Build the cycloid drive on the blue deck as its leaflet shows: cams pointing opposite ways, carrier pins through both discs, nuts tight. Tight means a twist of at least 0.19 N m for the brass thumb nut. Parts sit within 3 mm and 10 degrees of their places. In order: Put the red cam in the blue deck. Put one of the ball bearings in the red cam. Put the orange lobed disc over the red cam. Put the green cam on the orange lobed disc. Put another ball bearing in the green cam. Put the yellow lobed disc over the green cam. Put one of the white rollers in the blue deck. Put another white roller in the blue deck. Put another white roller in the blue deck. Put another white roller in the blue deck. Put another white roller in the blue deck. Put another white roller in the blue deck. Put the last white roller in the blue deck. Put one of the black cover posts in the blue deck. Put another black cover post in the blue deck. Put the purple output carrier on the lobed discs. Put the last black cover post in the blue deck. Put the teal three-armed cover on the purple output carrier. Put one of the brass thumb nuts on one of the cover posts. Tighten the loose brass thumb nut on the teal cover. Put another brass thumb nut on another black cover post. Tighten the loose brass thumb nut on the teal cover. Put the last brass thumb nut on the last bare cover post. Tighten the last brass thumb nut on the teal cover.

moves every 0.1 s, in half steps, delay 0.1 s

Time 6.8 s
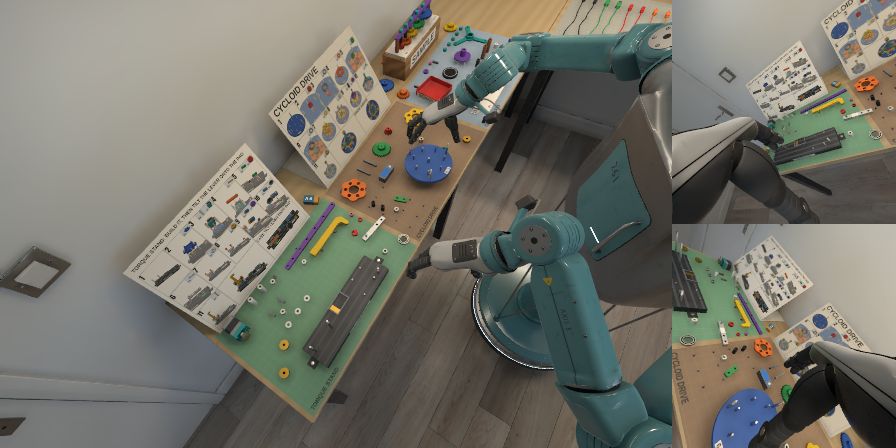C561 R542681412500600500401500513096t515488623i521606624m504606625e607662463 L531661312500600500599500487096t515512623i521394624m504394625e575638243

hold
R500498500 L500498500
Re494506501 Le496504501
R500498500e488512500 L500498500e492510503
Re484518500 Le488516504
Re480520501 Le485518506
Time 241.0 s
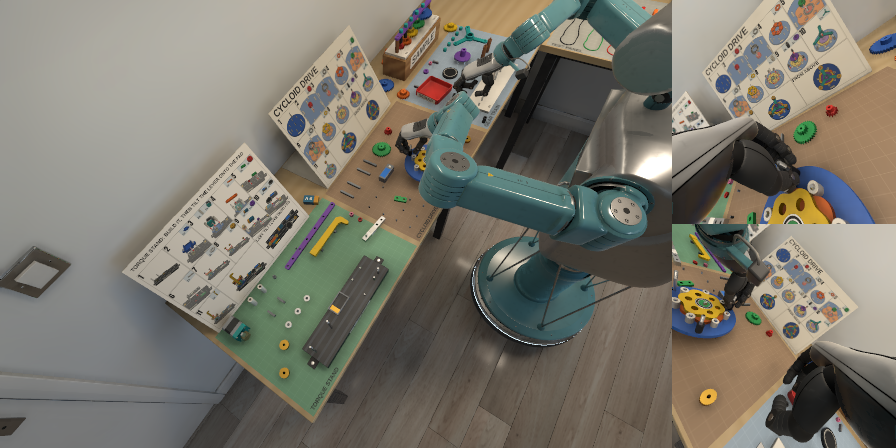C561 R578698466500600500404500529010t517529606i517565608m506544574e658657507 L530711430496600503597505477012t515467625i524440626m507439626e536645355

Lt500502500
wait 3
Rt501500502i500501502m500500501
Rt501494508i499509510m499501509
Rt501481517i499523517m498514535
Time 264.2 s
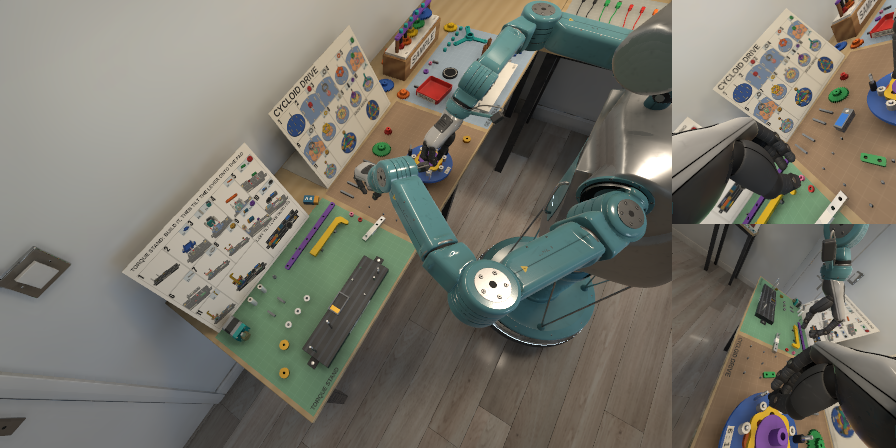C561 R542697406501600500413501450003t515537624i524555625m507555625e610652473 L498693382500600499563500422016t515469625i524437626m507437626e542646296

R493514495
hold
hold
hold
hold
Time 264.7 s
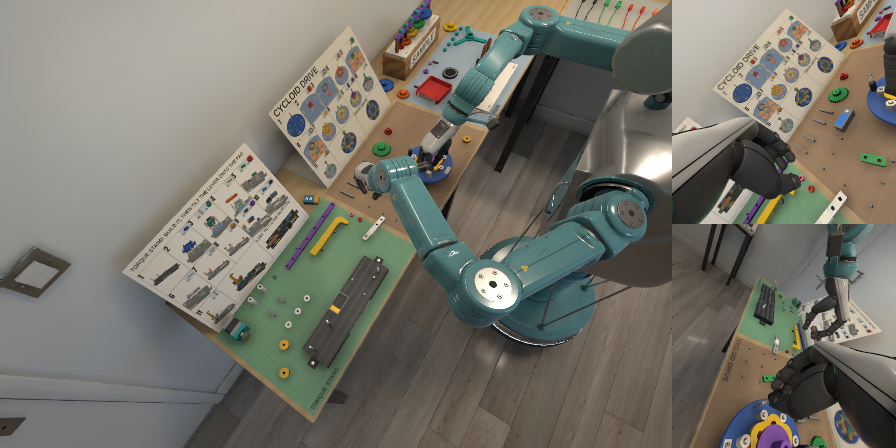C561 R541699405500600500413500451003t515537624i524555625m507555625e610654473 L498693382500600499563500422016t515469625i524437626m507437626e542646296

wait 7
R502502502502500502500
R504506501503500508500
R506506501501500508500
R504506501
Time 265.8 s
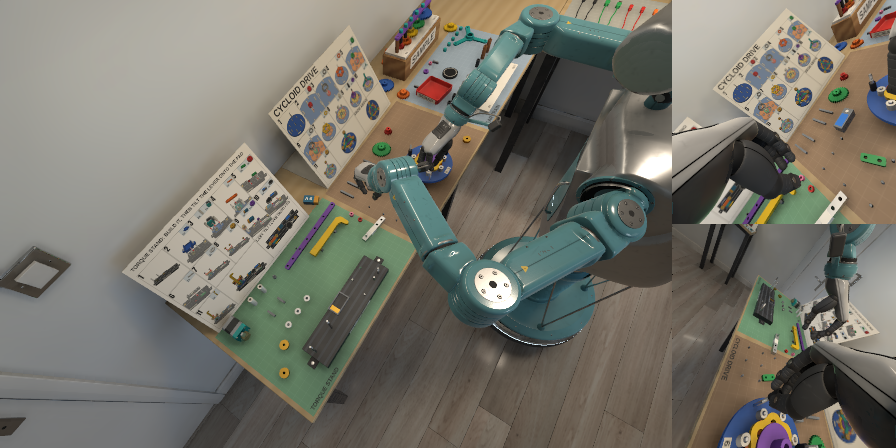C561 R542699406496600501413497451003t515537624i524555625m507555625e611654474 L498693382500600499563500422016t515469625i524437626m507437626e542646296

hold
R500504500
hold
R500504500
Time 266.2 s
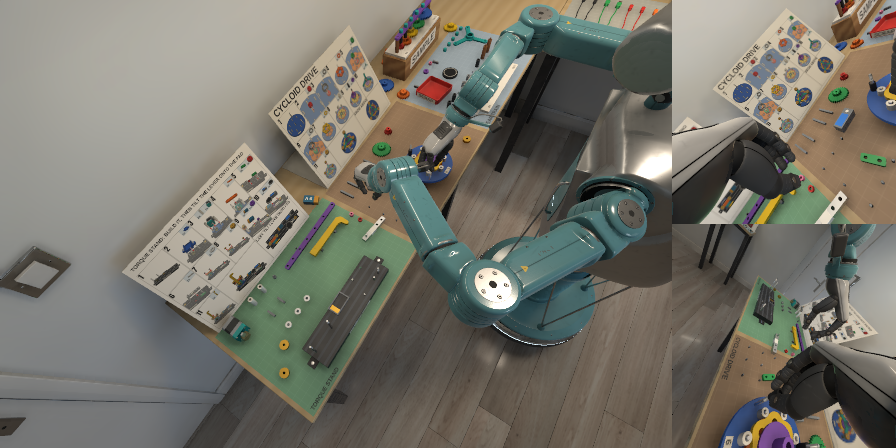C561 R542700406496600501413497451003t515537624i524555625m507555625e611655474 L498693382500600499563500422016t515469625i524437626m507437626e542646296

R500506498
R500510498
R500510500
R500510500
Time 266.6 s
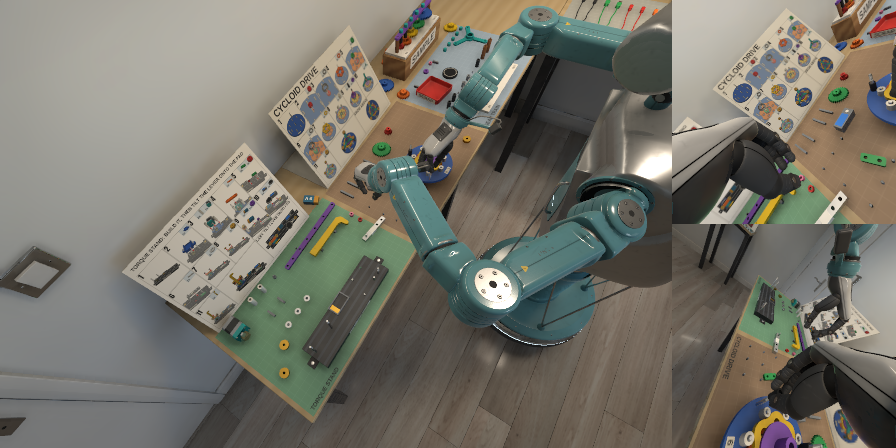C561 R542702406496600501413497451003t515537624i524555625m507555625e611656474 L498693382500600499563500422016t515469625i524437626m507437626e542646296

R500510500
R500512500
R500512500
R500510500
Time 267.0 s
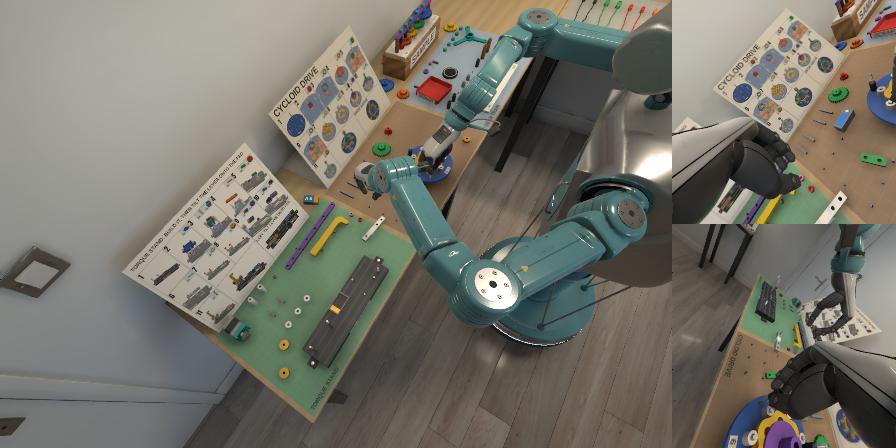C561 R542704406496600501413497451003t515537624i524555625m507555625e611657474 L498693382500600499563500422016t515469625i524437626m507437626e542646296

R500510500
R500512500
R500512500
R500510500
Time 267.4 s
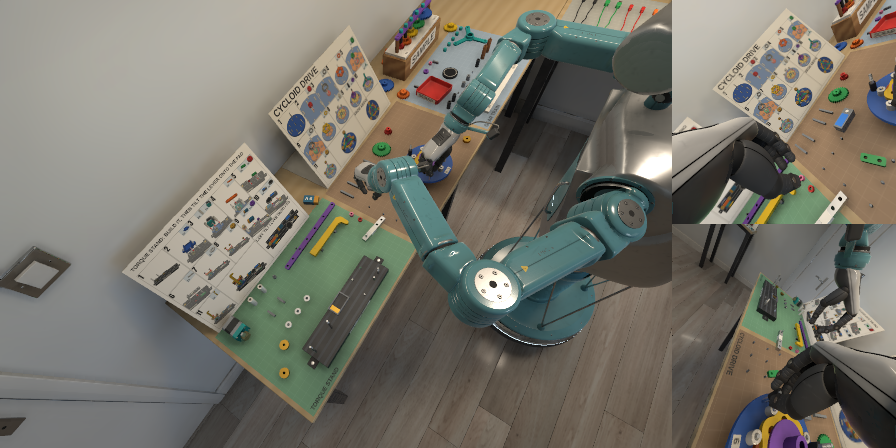C561 R542707406496600501413497451003t515537624i524555625m507555625e611658474 L498693382500600499563500422016t515469625i524437626m507437626e542646296

R500510500
R500512500
R500512500
R500512500
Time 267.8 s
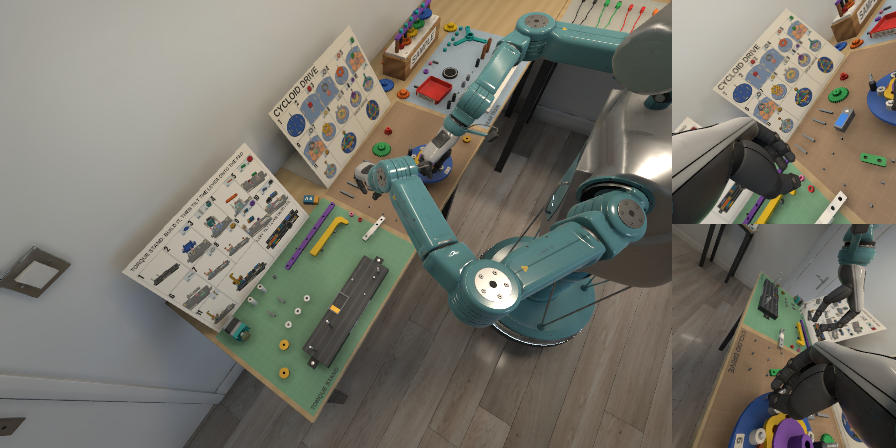C561 R542709406496600501413497451003t515537624i524555625m507555625e611660474 L498693382500600499563500422016t515469625i524437626m507437626e542646296

R500512500
R500510500t500506499i499496499
R500508500
hold
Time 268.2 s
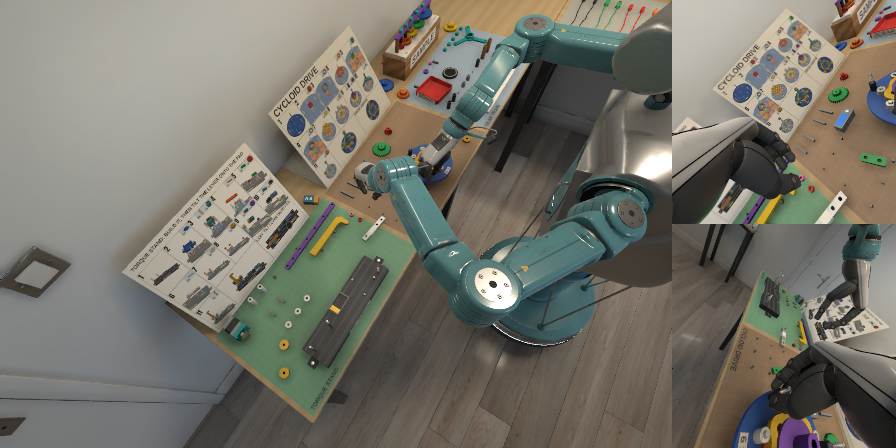C561 R542711406496600501413497451003t515536625i524555625m507555625e611661474 L498693382500600499563500422016t515469625i524437626m507437626e542646296

hold
hold
Rt500503499i499499499m500498499
Rt500500499i500501500m500499500
Rt500499500m500501500
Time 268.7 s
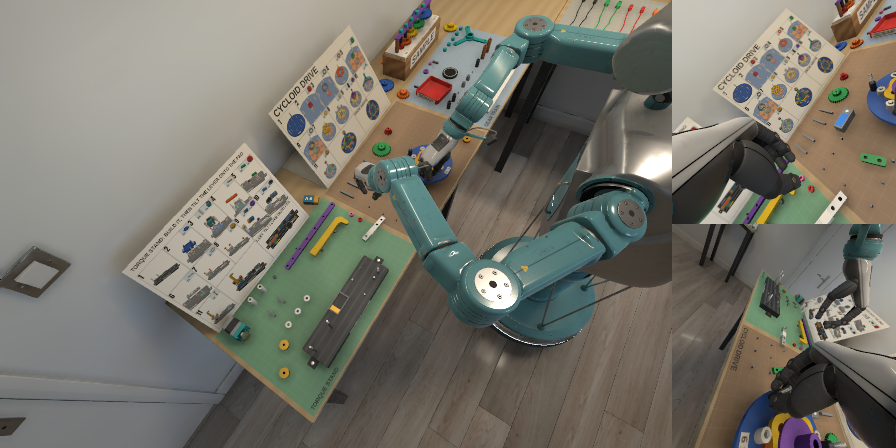C561 R542711406496600501413497451004t515536625i524555625m507555625e611661474 L498693382500600499563500422016t515469625i524437626m507437626e542646296

Rt500498500i500501500m500502500
Rt500498500i500502500m500503500
Rt500497500i500503500m500503500
Rt500496500i500506500m500505500
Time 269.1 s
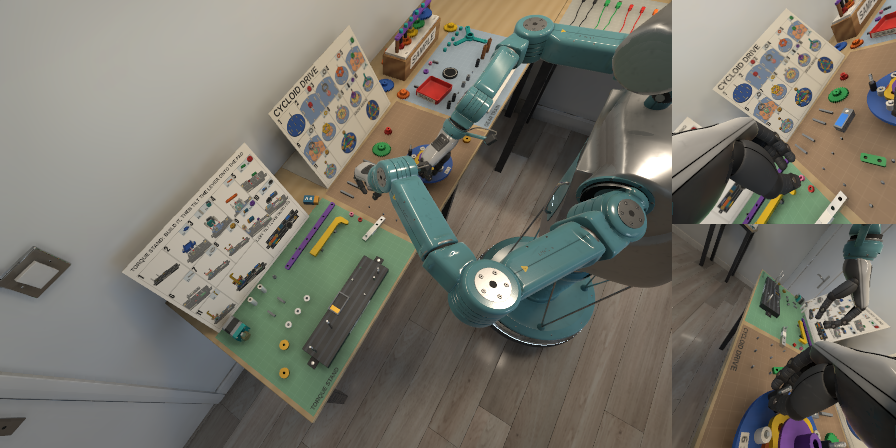C561 R542711406496600501413497451009t515534625i524557625m507558626e611661474 L498693382500600499563500422016t515469625i524437626m507437626e542646296

Rt500497500
Rt500499500i500503500
hold
hold
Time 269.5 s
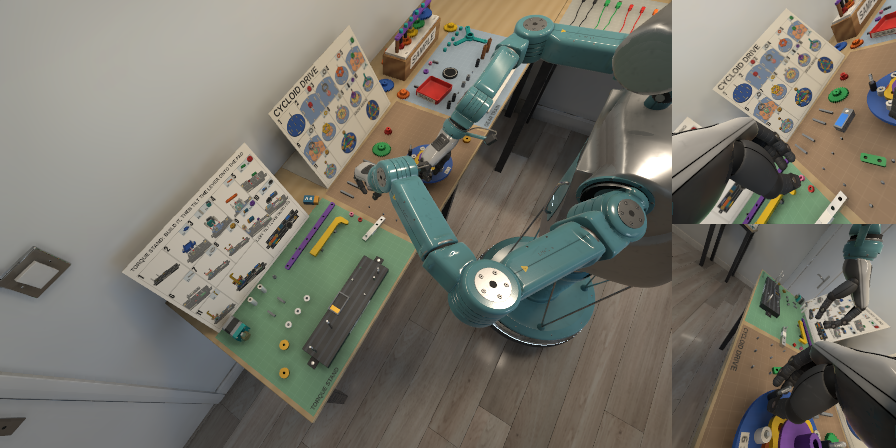C561 R542711406496600501413497451016t515531625i524562625m507562626e611661474 L498693382500600499563500422016t515469625i524437626m507437626e542646296

hold
R500488500
R500472502
R503452508500502500500e505466507
R507442519500506500500t500498500i500502500m500502500
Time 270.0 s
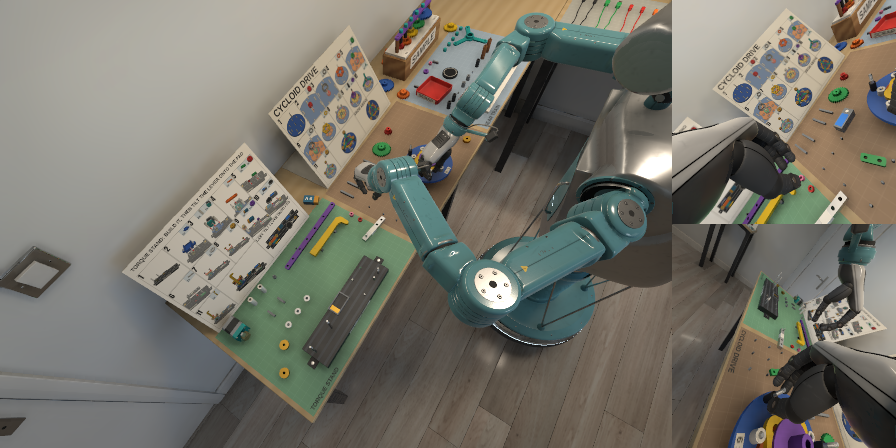C561 R542706406496600501413497451016t515531625i524562625m507562626e611658475 L498693382500600499563500422016t515469625i524437626m507437626e542646296

R517450548500516500500t500493500i500508500m500507500
R527468575500526500500t500488500i500512500m500512500
R534486594498532500500
R537494602498534498500i500505500
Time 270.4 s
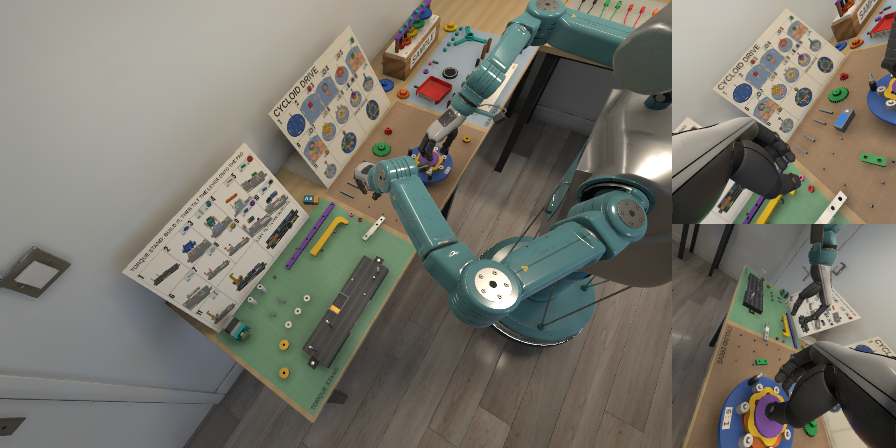C561 R547698420495600501406496466036t515521625i524573625m507573626e619653485 L498693382500600500563500422016t515469625i524437626m507437626e542646296

R537500604500534498500e565492559
R537500604500534498500e566492553
R537500604500534498500e568496549
R537500604500536498500e569502545
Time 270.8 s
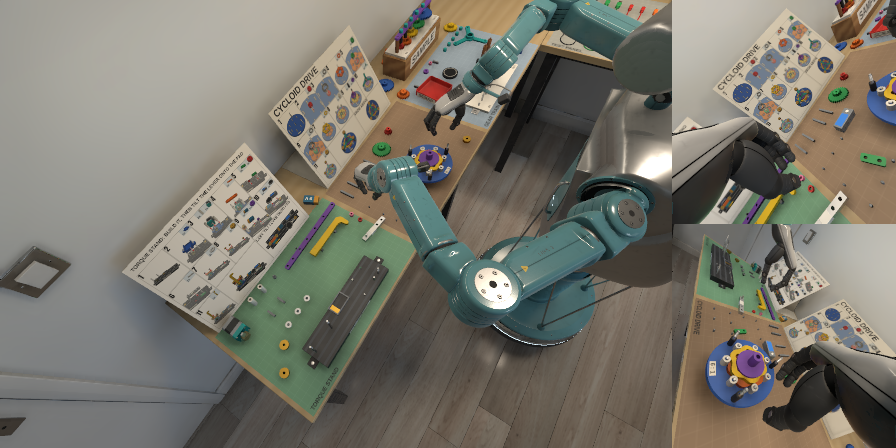C561 R555698442496600501401496491040t515519625i524574625m507575626e633653496 L498693382500600500563500422016t515469625i524437626m507437626e542646296

R537502604500536498500e570498538
R537500602500536498500
R537500604500534498500
R537500604500534498500 L500502500500500498500
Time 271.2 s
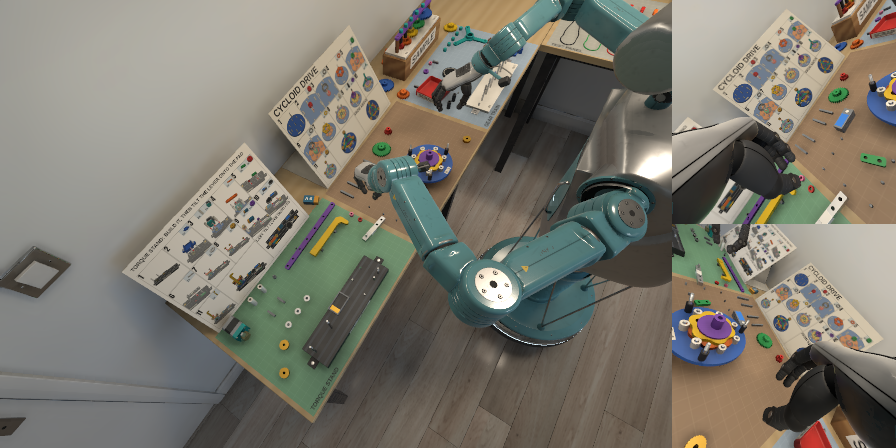C561 R564698464497600501401497517040t515519625i524574625m507575626e648653503 L498693382500600500563500422016t515469625i524437626m507437626e542646296

R537500604500536500500
R539500603500536500500
R537502604500534498500e561500514
R537500604500534498500e554496508
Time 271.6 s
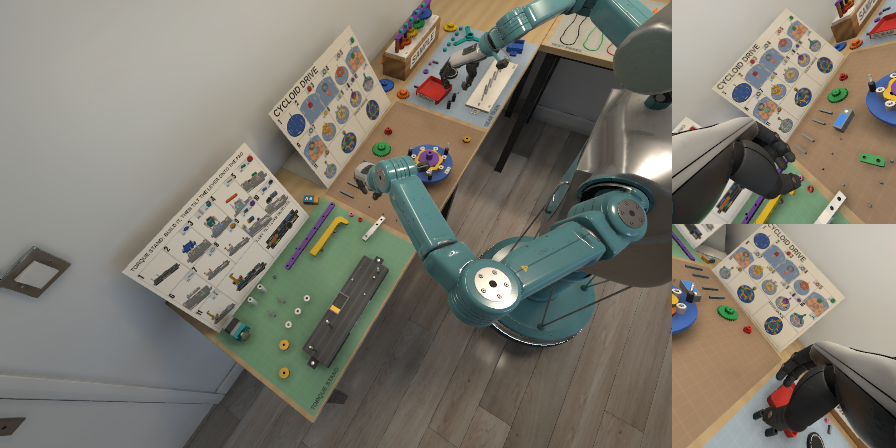C561 R572698486498600500409498541040t515519625i524574625m507575626e662654507 L498693382500600500563499422016t515469625i524437626m507437626e542646296

R537500604500536498500e551496507
R537498604500536500500
R537500604500536500500
R537500604500534500500
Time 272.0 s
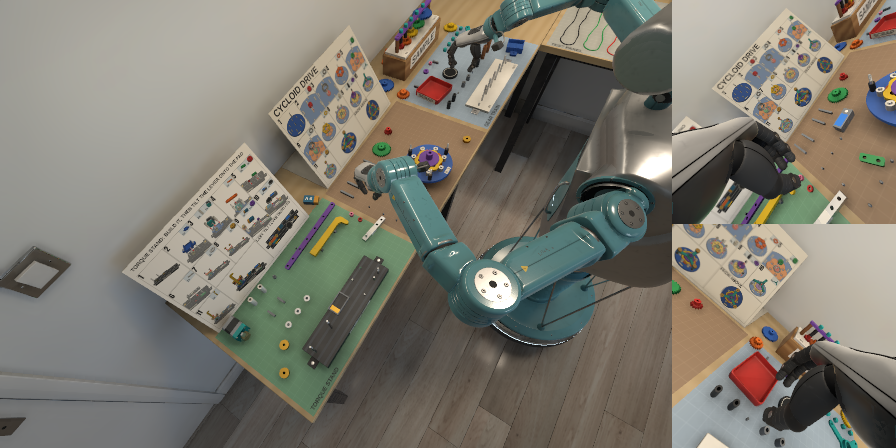C561 R579698505498600500421498561040t515519625i524574625m507575626e670654508 L498693382500600500563499422016t515469625i524437626m507437626e542646296

R537500604500534498500
R537500604500536498500
R537500604500536500500e516496500
R537500602502534500500
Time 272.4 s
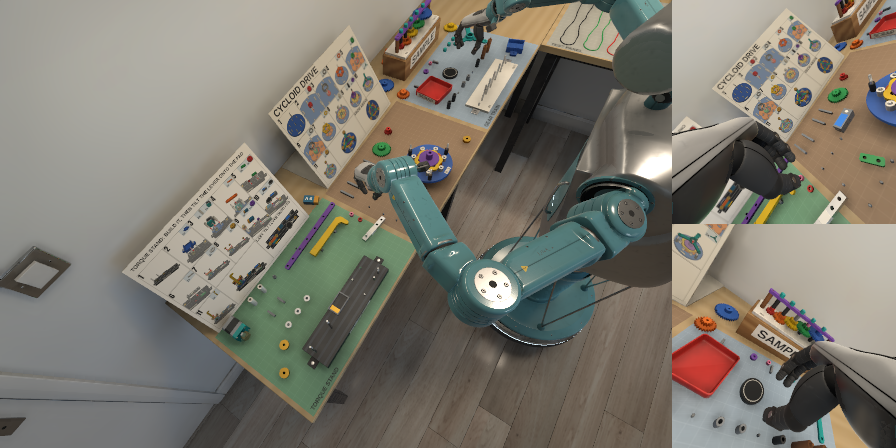C561 R588698530499600500441500581040t515519625i524574625m507575626e676655508 L498693382500600499563499422016t515469625i524437626m507437626e542646296

R537500604502534500500
R537500604500536498500
R537500604500536498500
R537500602502534500500
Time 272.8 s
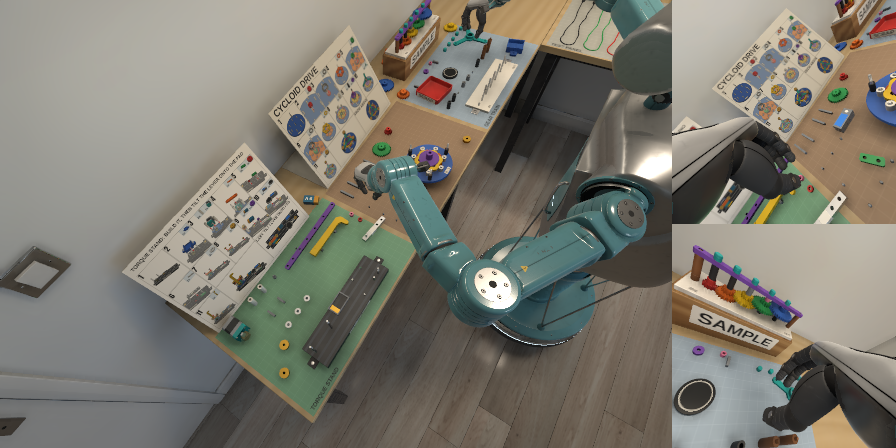C561 R596698552500600499464501593040t515519625i524574625m507575626e675655508 L498693382500600499563499422016t515469625i524437626m507437626e542646296

R537502602502534500500e474494500
R535504600502534500500
R531514592502532500500
R528530579502526498500
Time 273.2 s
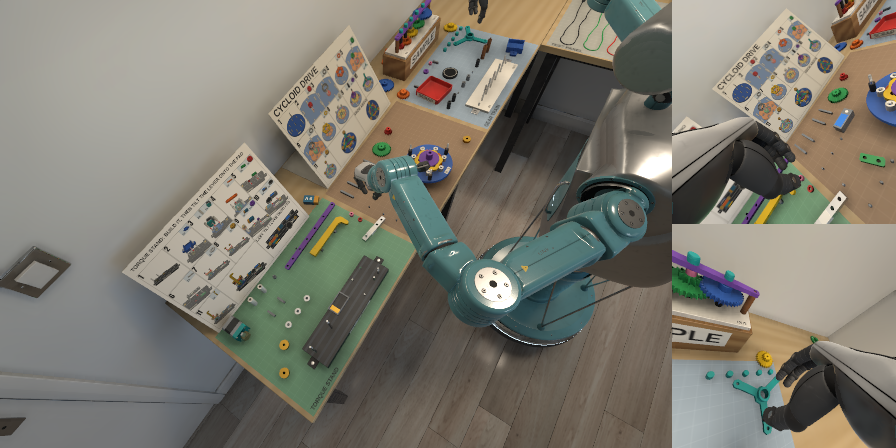C561 R604699572500600499487501599040t515519625i524574625m507575626e668655508 L498693382500600499563499422016t515469625i524437626m507437626e542646296

R517550550502516500500
R507562523502508500500
R501556508
R498538502
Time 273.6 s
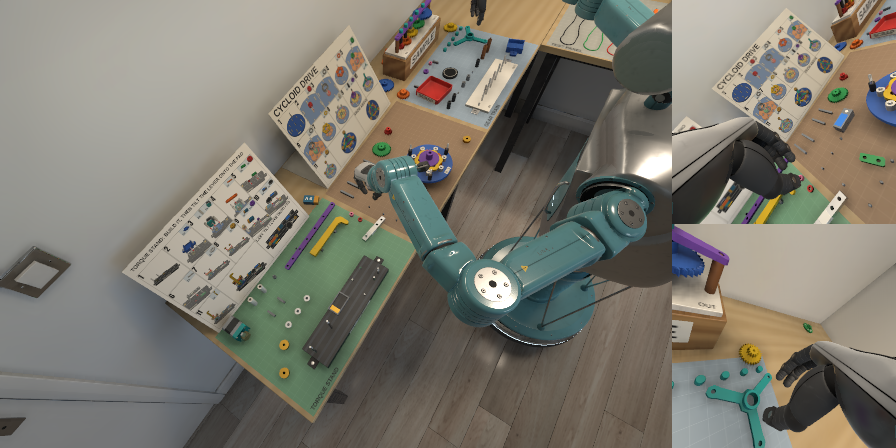C561 R606710579500600499496501600040t515519625i524574625m507575626e663659507 L498693382500600499563499422016t515469625i524437626m507437626e542646296

R498520498
hold
hold
hold
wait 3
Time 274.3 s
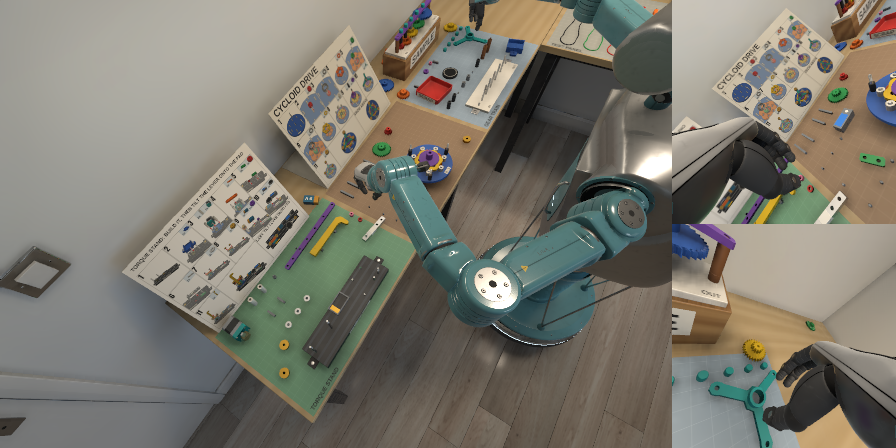C561 R606713579500600500495500600040t515519625i524574625m507575626e664660507 L498693382500600499563499422016t515469625i524437626m507437626e542646296

R496508503
R492518503
R488530504
R489536506
R490536503
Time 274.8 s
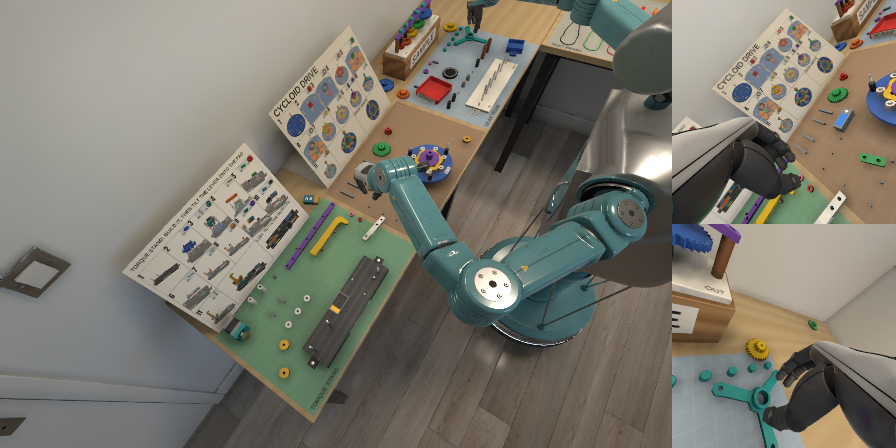C561 R605717580500600500495500600040t515519625i524574625m507575626e660663507 L498693382500600499563499422016t515469625i524437626m507437626e542646296

R496530503
R498522500
R500518500
R500510500
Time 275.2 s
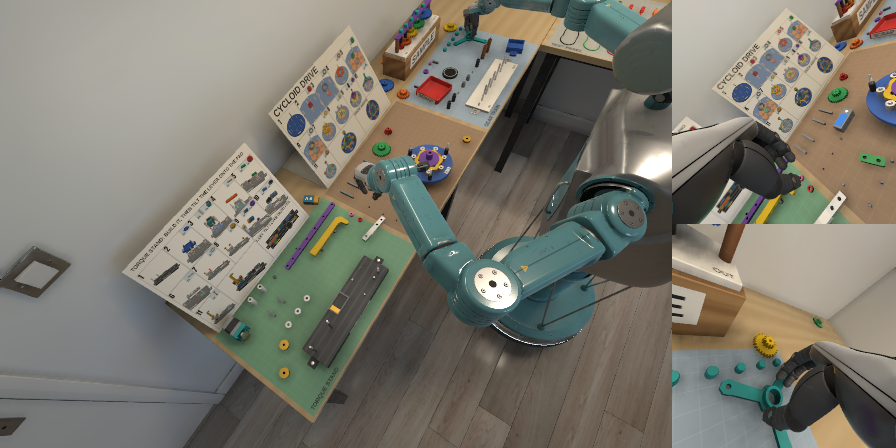C561 R604723580500600500495500600040t515519625i524574625m507575626e658665506 L498693382500600499563499422016t515469625i524437626m507437626e542646296

hold
Rt500504500i500497500m500497500
Rt500506500i500495500m500494500
Rt500506500i500495500
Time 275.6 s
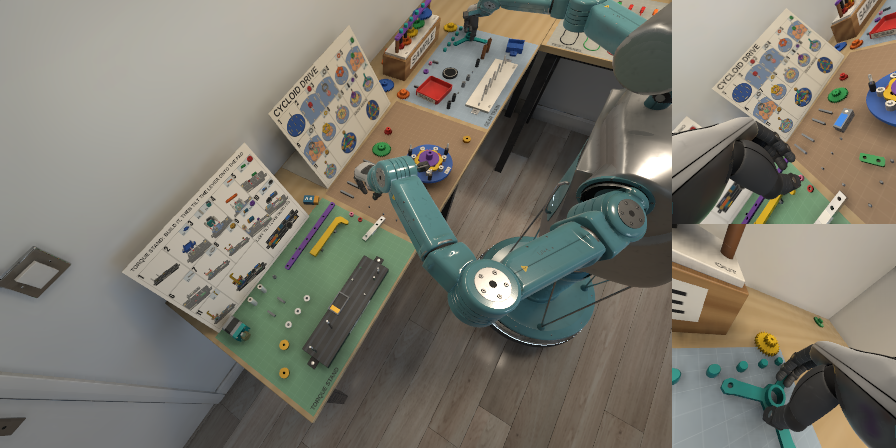C561 R604724580500600500495500600035t515522625i524572625m507572625e658666506 L498693382500600499563499422016t515469625i524437626m507437626e542646296

Rt500506500i500495500m500495500
Rt500500499i500495500m500495500
Ri500495500m500495500
Rt500498500i500495500m500495500
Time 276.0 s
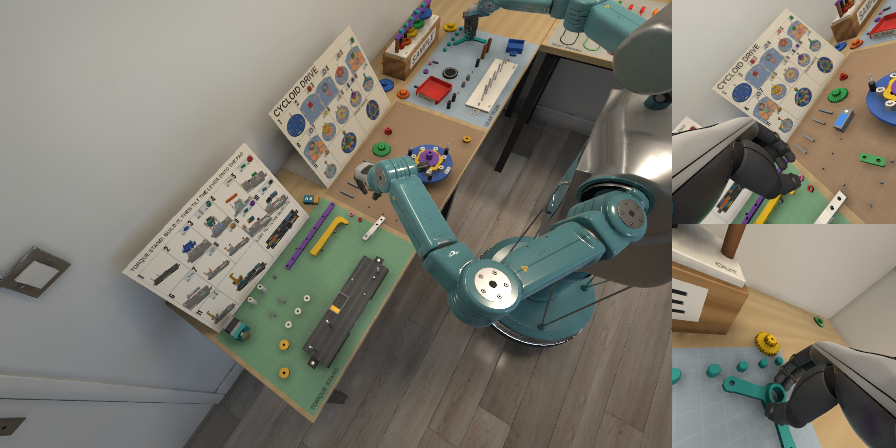C561 R604724580500600500495500600027t515524624i524566625m507566625e658666506 L498693382500600499563499422016t515469625i524437626m507437626e542646296

Ri500495500m500495500
Ri500495500m500495500
Ri499500500m500497500
Rt501507499i499499499m500499499
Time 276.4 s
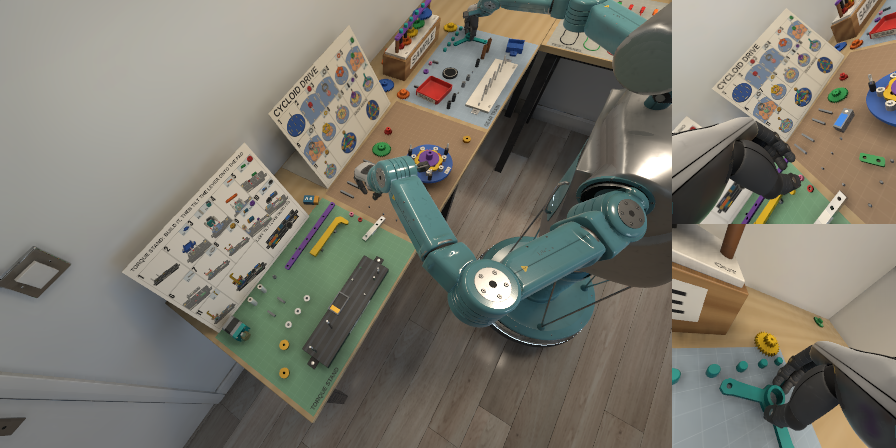C561 R604724580500600500495500600025t515521625i524562626m507561626e658666506 L498693382500600500563499422016t515469625i524437626m507437626e542646296

Rt501511498i499497499m499498499
Rt501514497i500495499m499497498
Rm500496498
Ri499494499m500495498
Ri499494498
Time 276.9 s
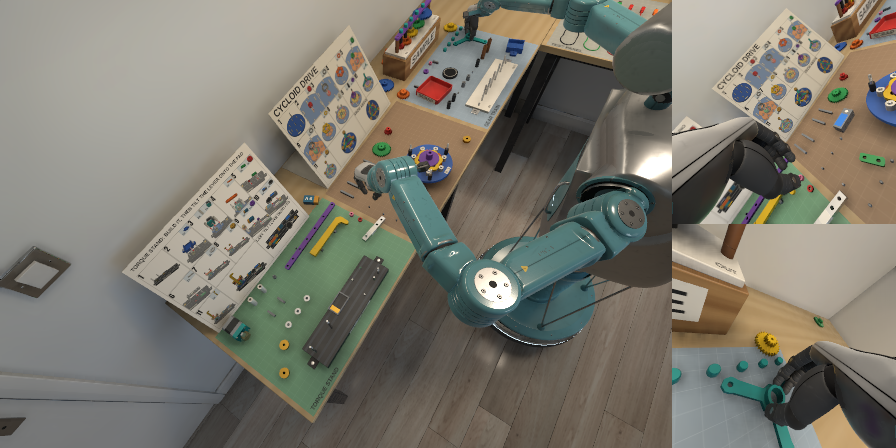C561 R604724580500600500495500600023t515524624i524562626m506561625e658666506 L498693382500600500563499422016t515469625i524437626m507437626e542646296

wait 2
R500488500
R500474500
R500450500e508472503
R500434500e508464503
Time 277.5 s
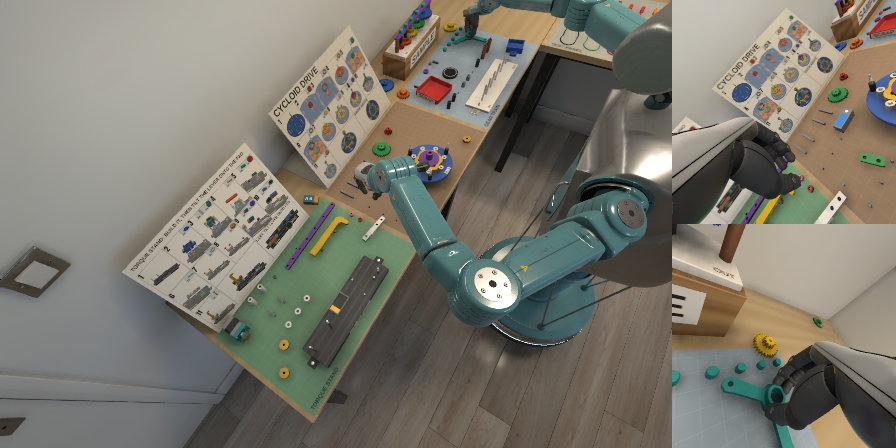C561 R604721580500600500495500600022t515524624i524562625m506561625e659663506 L498693382500600499563499422016t515469625i524437626m507437626e542646296

R498424498
R497424490500498500500
R490428473500496500500
R483434454500492500500
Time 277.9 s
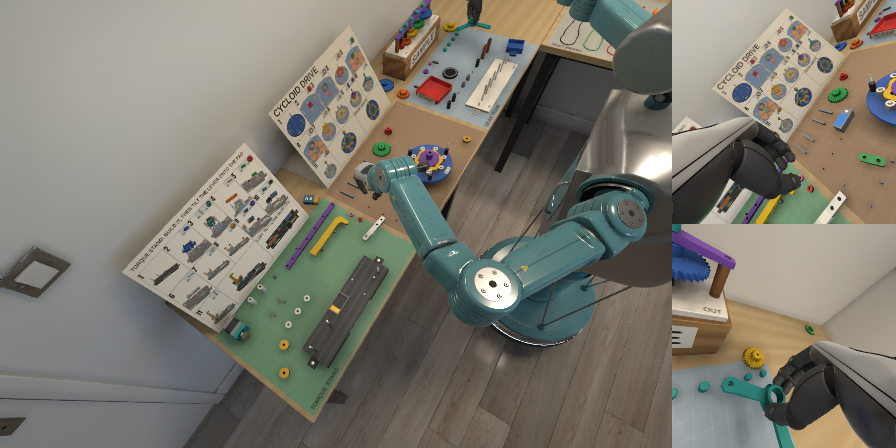C561 R603705579500600500494500600022t515524624i524562625m506561625e662656507 L498693382500600499563499422016t515469625i524437626m507437626e542646296

R472454429500486500500
R467476410500482500500
R463492400498482500500e527492502
R461498397498482500500e516492502
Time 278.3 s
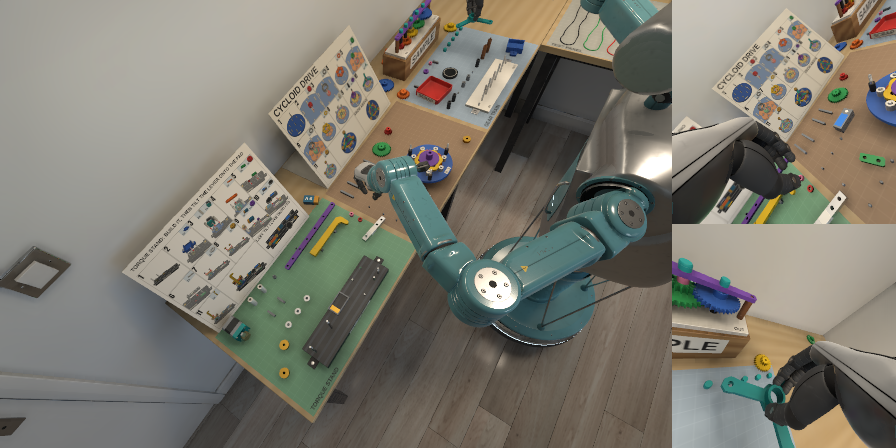C561 R597697563500600501484499599022t515524624i524562625m506561625e669654508 L498693382500600500563499422016t515469625i524437626m507437626e542646296

R458502393498480500500e506498501
R458502393498480500500e500502500
R459500395498480500500e492498499
R461502395498480498500e486496498
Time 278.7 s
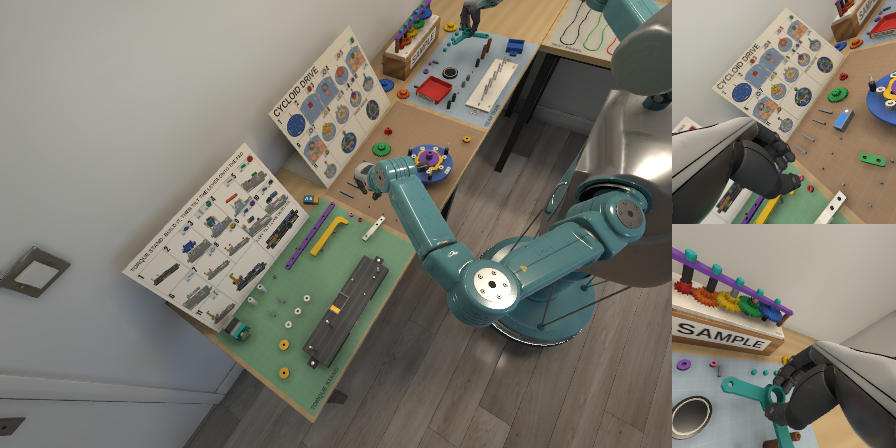C561 R589696541499600501471499596022t515524624i524562625m506561625e669653508 L498693382500600500563499422016t515469625i524437626m507437626e542646296

R461502395498480498500e477496497
R459500395498480500500e471494496
R461500395498480500500
R459500395498480500500
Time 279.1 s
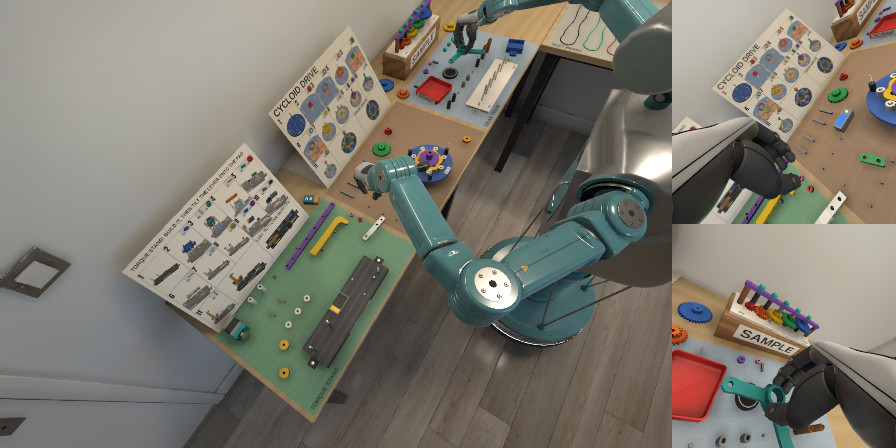C561 R580697519500600500457499590022t515524624i524562625m506561625e663652507 L498693382500600499563499422016t515469625i524437626m507437626e542646296

R459500395500480500500
R461502395500480500500e448492487
R461502395498480498500
R461500397498480498500
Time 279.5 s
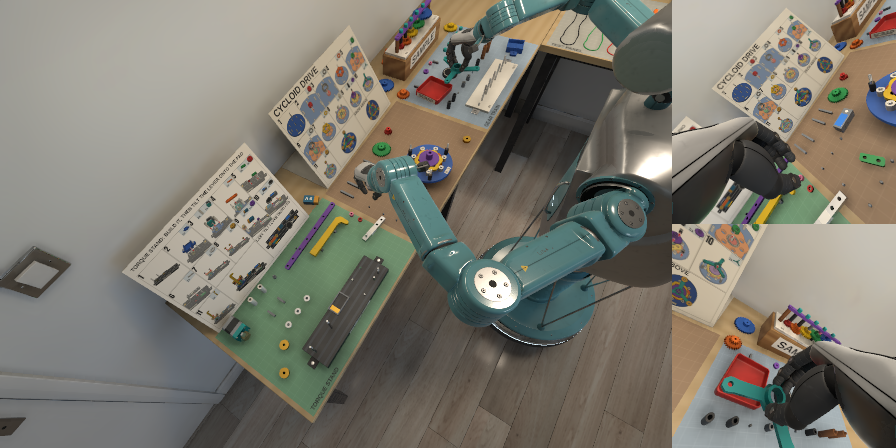C561 R572697497500600500444499583022t515524624i524562625m506561625e652651505 L498693382500600499563499422016t515469625i524437626m507437626e542646296

R461500397500480500500
R461500397500480500500e433496471
R461500395498480500500e432490465
R461500397498480500500
